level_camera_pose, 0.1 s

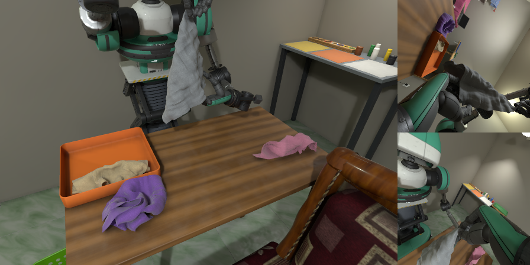R -20 91 710, -5 96 27, 57 -20 80, 0, tips 13 40 125, 22 51 126, 3 51 126, -12 47 122, -27 49 109. L 7 302 751, -59 -81 1, 62 -44 65, 32, tips 15 -24 124, 21 -70 125, 4 -70 125, -13 -71 122, -28 -73 109. Base. Camera 541, 0 56 83, 100 -1 0
R495523427495596527557480580000t500500500i500500500m500500500r500500500l500500500 L502576438441419501562456565032t500500500i500500500m500500500r500500500l500500500 B500500500

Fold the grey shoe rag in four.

Rt503517495i499491496m501495497l500501500 L501576439441419501562456565032i500499500
